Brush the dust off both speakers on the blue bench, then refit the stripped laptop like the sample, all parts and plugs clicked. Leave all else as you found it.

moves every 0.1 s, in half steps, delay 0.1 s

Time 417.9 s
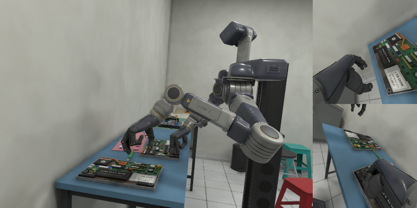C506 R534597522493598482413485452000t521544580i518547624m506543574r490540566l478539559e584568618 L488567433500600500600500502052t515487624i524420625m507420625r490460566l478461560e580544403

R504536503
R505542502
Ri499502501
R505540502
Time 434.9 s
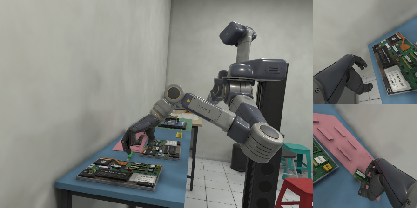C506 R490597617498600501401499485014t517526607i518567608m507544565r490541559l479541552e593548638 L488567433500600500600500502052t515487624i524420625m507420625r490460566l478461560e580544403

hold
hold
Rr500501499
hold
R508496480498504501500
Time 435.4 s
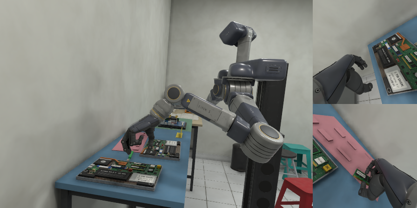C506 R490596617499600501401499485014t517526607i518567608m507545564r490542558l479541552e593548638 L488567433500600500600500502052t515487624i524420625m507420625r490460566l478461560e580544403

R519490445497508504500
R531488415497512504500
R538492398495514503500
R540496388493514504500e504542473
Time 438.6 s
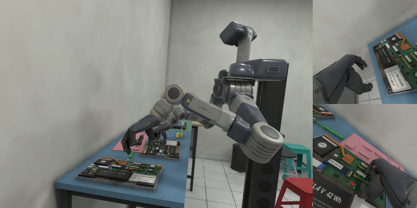C506 R508602569494599491401495509020t518522607i518569607m507545564r490542557l479541552e596569621 L488567433500600500600500502052t515487624i524420625m507420625r490460566l478461560e580544403

R501470502i499504501
R503460501i500502500m500499503r500500502l500499502
R502458499t499501500i500499500m500499505r500499504l500499504
R502464499i500499500m500500506l500499503
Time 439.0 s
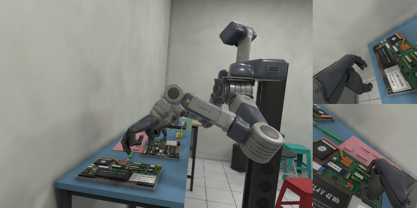C506 R508596569494599491401495509021t517522607i517572608m507544566r490542559l479540553e593568622 L488567433500600500600500502052t515487624i524420625m507420625r490460566l478461560e580544403

R503480501m500500506
Rr500500502l500500502
Rm500500503
Rr500500502
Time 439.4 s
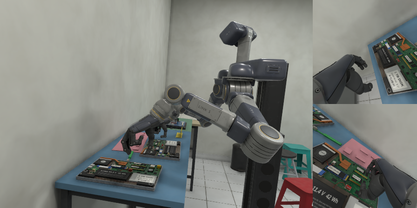C506 R508592569494599491401495509019t517523607i517571608m507544573r490541562l478540556e592567622 L488567433500600500600500502052t515487624i524420625m507420625r490460566l478461560e580544403

Rr500500502l500500502
hold
Rr500500502 Lt505497501i500496500m500499500
Rl501500501 Lt528484499i501484499m500488502r500500505l501500501
Rr500499501 Lt549461487i502462492m499462499r499491535l500499516
Lt548441469i503446476m498442487r494448554l492478540
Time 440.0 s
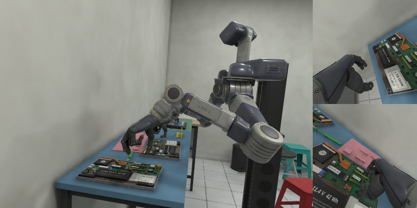C506 R508592569494599491401495509019t517523607i517571608m507544574r490541565l478540559e592567622 L488567433500600500600500502052t524483625i524415625m507417626r490460567l479461560e580544403

Lt521432456i502456474m498445477r493404530l482437537
Lt493445461i500477482m498466479r494411500l481422511
Lt485468478i500491491m499486489l486443488
Lt493490491i499500501m500498498l495478486
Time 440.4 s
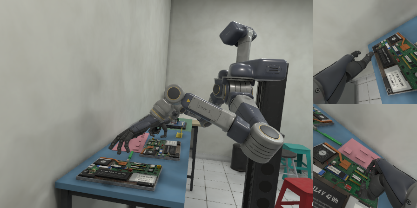C506 R508592569494599491401495509019t517523607i517571608m507544574r490540566l479540559e592567622 L488567433500600500600500502039t569410583i527360600m505353608r483375614l463405604e580544403

Lt497506505i493522518m499519513r501506504l498496496
Lt493521513i490555530m499571518r502543516l503520511
Lt482535513i492580523m501599485r505586497l512557510
Lt470543502i497570507m503580457r506584461l518574479
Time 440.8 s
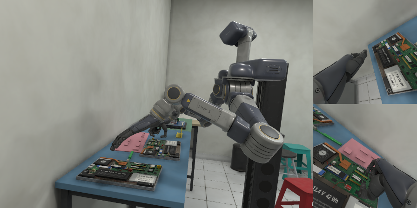C506 R508592569494599491401495509019t517523607i517571608m507544574r490540566l479540559e592567622 L488567433500600500600500502001t555412586i518394624m503397625r484390618l460395598e580544403

Lt472537494i501542497m502536458r506551451l514554459
Ll509520464
Lt490511497i500504499l503502484
Lt496504498i500504499m500501494r500500494l501500495
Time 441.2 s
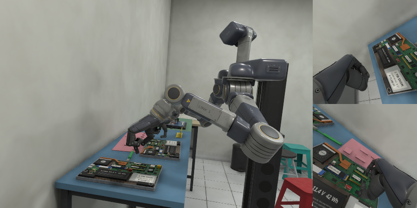C506 R508592569494599491401495509019t517523607i517571608m507544574r490540566l479540559e592567622 L488567433500600500600500502000t526451583i517449625m506456580r490460573l477461565e580544403

R508492521500502500500 L508502521500502500500t497502498i500504499r500499495
R517480556502506499500e528484524 L517510556503508501500i500501500
R526470588503510496500e544474534 L527516589504512503500t499501499
R532464607503512496500e556470532 L533518609506514504500
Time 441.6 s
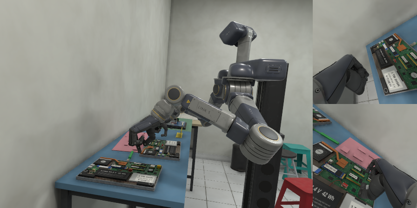C506 R510589577495600493401496512019t517523607i517571608m507544574r490540566l479540559e598564626 L490569441500600501600500498000t521456580i517452624m506457574r490459566l478461560e580548404

R534460615503514496500e562470529 L534522617506516504500
R536460616503514496500e560468526 L535524619506516504500
R534460615503512496500e556466523 L534522617506516504500
R534460615504512496500e550464519 L534522615506516504500
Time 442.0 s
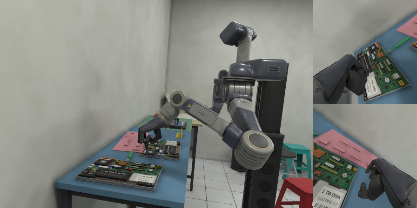C506 R516582599496600495402498521019t517523607i517571608m507544574r490540566l479540559e609559631 L496573464498600505599503488000t521456580i517452625m506457574r490459566l478461560e576553408

R534462615504514496500e545464518 L534524615506518504500
R534462613503514496500e541466515 L536524616506518504500
R534462611504512498500e535468511 L536522616504516504500
R531462605505512497500e528468511 L534522615504516504500
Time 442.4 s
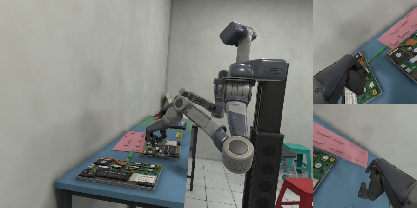C506 R522573625499600497405500531019t517523607i517571608m507544574r490540566l479540559e619552635 L503578490496599510597506475000t521456580i517452625m506457574r490459566l478461560e567560415

R525470581504510498500e518474509 L534524615506516504500
R515482546502506499500 L535524614507516505500
R507492519 L533522605505514506500
L527520589504512504500e470520560
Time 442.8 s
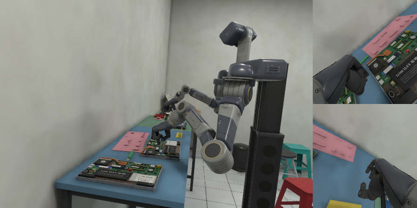C506 R527567643500600499407500537019t517523607i517571608m507544574r490540566l479540559e624546637 L509584516494599514593511464000t521456580i517452625m506457574r490459566l478461560e556567429

R502498499 L519518560504508503500e481512539
L509516527503504501500
L505514506
L501510497
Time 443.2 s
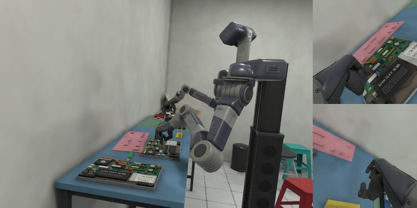C506 R527567644500600500407500537019t517523607i517571608m507544574r490540566l479540559e624546637 L513588531493598516590513458000t521456580i517452625m506457574r490459566l478461560e551571438

hold
L501502497
L502500499
hold
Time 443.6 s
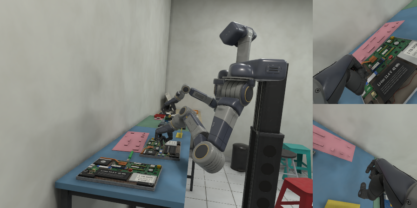C506 R527567644500600500407500537019t517523607i517571608m507544574r490540566l479540559e624546637 L513590531493598517590514458000t521456580i517452625m506457574r490459566l478461560e552571438

hold
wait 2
R503498496 L500500496
R502498495 L501500493
hold
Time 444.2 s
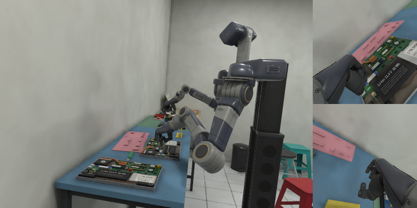C506 R527567644500600500407500537019t517523607i517571608m507544574r490540566l479540559e624546637 L513590530493598517590514458000t521456580i517452625m506457574r490459566l478461560e552571438

L501498497
hold
hold
L501522497
L503542496
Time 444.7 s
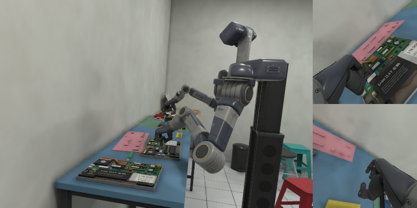C506 R527567643500600500407500537019t517523607i517571608m507544574r490540566l479540559e624546637 L513590530493598517590514458000t521456580i517452625m506457574r490459566l478461560e552571437

L503538496501500502500
L502526499
L502522499
L504526498
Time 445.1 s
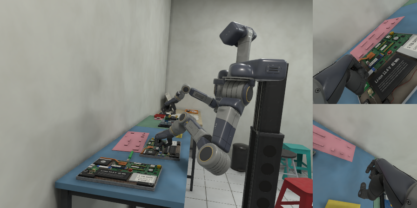C506 R527567643500600500407500537019t517523607i517571608m507544574r490540566l479540559e624546637 L513597530492598517590515458000t521456580i517453624m506457574r490459566l478461560e556572435

L503530496
L503536496
hold
L504532498i500497501
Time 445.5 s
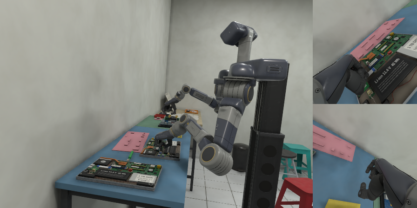C506 R528567643500600500407500537019t517523607i517571608m507544574r490540566l479540559e624546637 L513597530490598519589517459000t521456580i517454624m506457574r490459566l478461560e558571434

L504518498
L504498498
L502480499i499497501e481496507
L500466504
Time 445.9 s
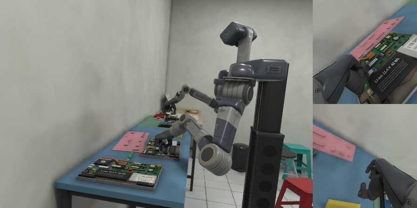C506 R527567643500600500407500537019t517523607i517571608m507544574r490540566l479540559e624546637 L513597530492598517590515458000t521456580i518452624m506457574r490459566l478461560e557572435

L497472535i500499500
L495488570i500501500
L493500584e452502582
L491500583e447490576
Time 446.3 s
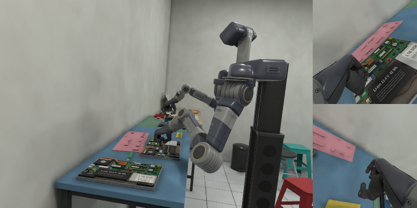C506 R528567643500600500407500537019t517523607i517571608m507544574r490540566l479540559e624546637 L512592540493598517590514458000t521456580i517451625m506457574r490459566l478461560e547573449

L491498581i500501500e452486574
L494498577e457484571
L495498574e462480566
L494500568
